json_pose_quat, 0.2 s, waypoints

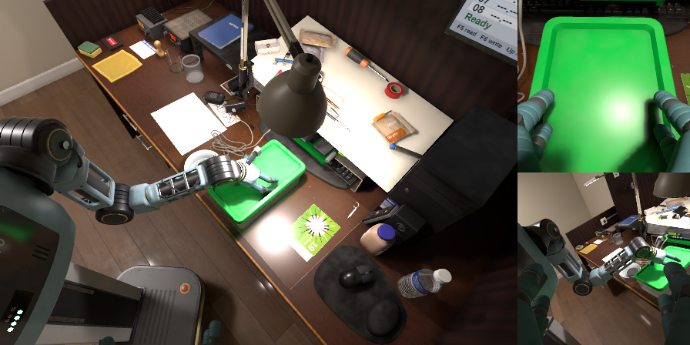R 380 -65 474, -28 94 -19, 91 20 -37, 112, tips 19 -66 131, 19 66 131, -19 66 131, -19 -66 131. L 481 410 121, 45 45 -77, 71 -71 0, 95, tips 19 56 131, 19 -56 131, -19 -62 129, -19 60 129. Camera 507 -47 900, -4 51 -86, 100 6 -1
{"right": {"position": [0.380, -0.065, 0.474], "rotation": [0.576, -0.570, -0.518, -0.273], "gripper": 0.112, "thumb": [0.019, -0.066, 0.131], "index": [0.019, 0.066, 0.131], "middle": [-0.019, 0.066, 0.131], "ring": [-0.019, -0.066, 0.131]}, "left": {"position": [0.481, 0.410, 0.121], "rotation": [0.128, -0.870, -0.362, -0.310], "gripper": 0.095, "thumb": [0.019, 0.056, 0.131], "index": [0.019, -0.056, 0.131], "middle": [-0.019, -0.062, 0.129], "ring": [-0.019, 0.060, 0.129]}}

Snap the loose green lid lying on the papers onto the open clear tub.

{"right": {"position": [0.382, -0.063, 0.473], "rotation": [0.575, -0.571, -0.518, -0.273]}, "left": {"position": [0.481, 0.409, 0.124], "rotation": [0.131, -0.870, -0.362, -0.307], "gripper": 0.096, "middle": [-0.019, -0.046, 0.133], "ring": [-0.019, 0.047, 0.133]}}
